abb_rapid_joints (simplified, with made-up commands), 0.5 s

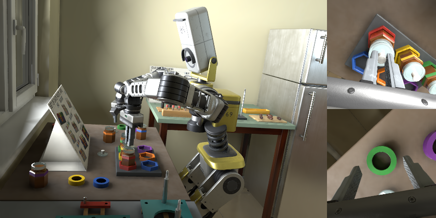R joints 111 78 -124 111 -97 86 -31, 357 -418 43, -9 -19 -98, -90 44 0, 74. L joints 116 45 -112 124 -76 78 -82, 349 152 130, 0 0 -100, 40 -92 0, 14. Torso joints 299. Base. Camera 438 1290 544, -18 -96 -23, -98 16 10
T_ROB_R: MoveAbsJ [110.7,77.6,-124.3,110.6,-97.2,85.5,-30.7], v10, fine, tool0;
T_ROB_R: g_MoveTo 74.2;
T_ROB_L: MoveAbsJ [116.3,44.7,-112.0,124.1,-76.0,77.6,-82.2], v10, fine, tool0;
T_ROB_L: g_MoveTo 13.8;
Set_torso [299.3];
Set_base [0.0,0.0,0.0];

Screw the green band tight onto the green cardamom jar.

T_ROB_R: MoveAbsJ [107.1,77.3,-125.5,109.1,-99.2,81.3,-30.9], v60, fine, tool0;
T_ROB_R: g_MoveTo 39.2;
T_ROB_L: MoveAbsJ [114.9,44.5,-112.8,124.2,-77.9,76.4,-81.7], v30, fine, tool0;
T_ROB_L: g_MoveTo 6.3;
Set_base [-0.2,0.0,0.0];
